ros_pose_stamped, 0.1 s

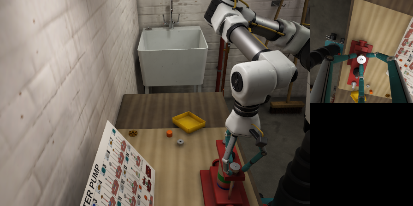R 380 226 221, 0 0 -100, 97 -25 0, 37, tips 0 -25 199, 22 12 200, -21 12 199. Camera 560 731 788, 7 -83 -56, -100 -5 -5
pose: {position: {x: 0.3804, y: 0.2258, z: 0.2207}, orientation: {x: -0.790, y: -0.613, z: 0.001, w: 0.001}}
gripper: {position: 0.0366}
thumb: {thumb_x: 0.0000, thumb_y: -0.0245, thumb_z: 0.1994}
index: {index_x: 0.0218, index_y: 0.0121, index_z: 0.1999}
middle: {middle_x: -0.0214, middle_y: 0.0124, middle_z: 0.1992}

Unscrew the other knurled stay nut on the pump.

pose: {position: {x: 0.3803, y: 0.2257, z: 0.2207}, orientation: {x: -0.787, y: -0.617, z: 0.002, w: 0.001}}
gripper: {position: 0.0324}
thumb: {thumb_x: 0.0000, thumb_y: -0.0215, thumb_z: 0.1995}
index: {index_x: 0.0178, index_y: 0.0101, index_z: 0.1989}
middle: {middle_x: -0.0194, middle_y: 0.0114, middle_z: 0.1991}
